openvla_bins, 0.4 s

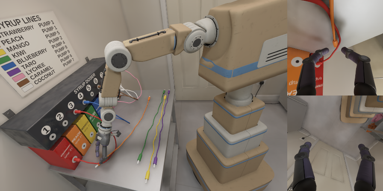R 750 -425 870, 22 79 57, -94 32 -8, 126, tips 0 -74 146, 0 74 147. L -218 308 653, -23 95 20, 57 30 -76, 33, tips 0 25 146, 0 -25 146. Base. Camera 609, -22 -79 -57

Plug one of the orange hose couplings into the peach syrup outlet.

128 128 128 128 128 128 255 128 128 128 128 128 128 127 133 138 111 143 119 38 128 122 128 128 136 127 128 128 128
